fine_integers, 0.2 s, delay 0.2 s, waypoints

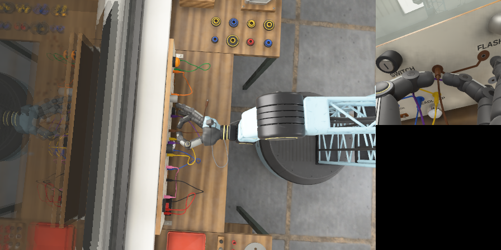R 828 29 179, 99 -3 -14, -9 -93 -37, 13, tips 0 -19 158, 30 99 174, 0 17 161, -30 100 173. Base. Camera 792 120 1467, 0 -9 -100, -100 -3 1
82817,2875,17933,-21712,4570,-18920,1252,0,-1907,15773,3035,9910,17439,0,1675,16100,-3034,9973,17344,0,0,0

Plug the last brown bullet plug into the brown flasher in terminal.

81894,2773,18274,-22972,4337,-17063,2533,0,-2539,15776,3034,11738,16272,0,2277,16042,-3034,11608,16368,-6,0,-1
